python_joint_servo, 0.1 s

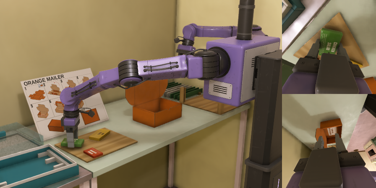R joints 103 56 79 88 86 94 -89, 555 -247 1078, 0 34 -94, -100 0 0, 40. L joints 85 48 56 46 96 73 -170, 572 517 850, 0 -1 -100, 63 -78 0, 58. Torso joints 824. Base. Camera -733 1466 1554, 65 -70 -29, -73 -69 1
right.servo_j([1.790, 0.973, 1.372, 1.539, 1.498, 1.646, -1.545])
right.gripper.move(0.040)
left.servo_j([1.491, 0.845, 0.970, 0.796, 1.684, 1.270, -2.971])
left.gripper.move(0.058)
torso.move(0.824)
base.move(0.000, 0.000, 0.000)

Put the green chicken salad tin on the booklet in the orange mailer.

left.servo_j([1.609, 0.902, 0.937, 0.899, 1.626, 1.333, -2.950])
left.gripper.move(0.056)
